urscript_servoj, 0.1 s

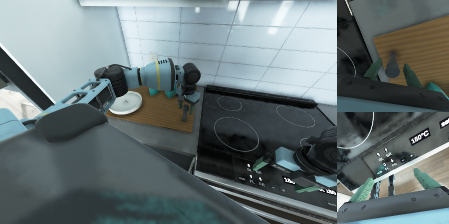R joints 70 45 -60 120 76 -107 67, 380 -207 1015, 0 0 -100, 0 -100 0, 110. L joints 93 35 -86 85 85 -89 39, 521 199 1011, 0 -1 -100, 19 98 -1, 60. Torso joints 511. Base. Head 32 45. Camera 91 43 1438, 60 37 -71, 53 -85 0
servoj([1.2191, 0.7873, -1.0502, 2.0940, 1.3232, -1.8604, 1.1767]) # right
rq_move(0) # right
servoj([1.6206, 0.6070, -1.5023, 1.4816, 1.4840, -1.5581, 0.6846]) # left
rq_move(116) # left
set_torso([0.511])
set_base([0.000, 0.000, 0.0000])
set_head([0.5573, 0.7846])

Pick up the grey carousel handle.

servoj([1.6210, 0.6073, -1.5020, 1.4819, 1.4847, -1.5590, 0.6847]) # left
rq_move(204) # left
set_base([0.000, 0.000, -0.0001])
set_head([0.5556, 0.7842])
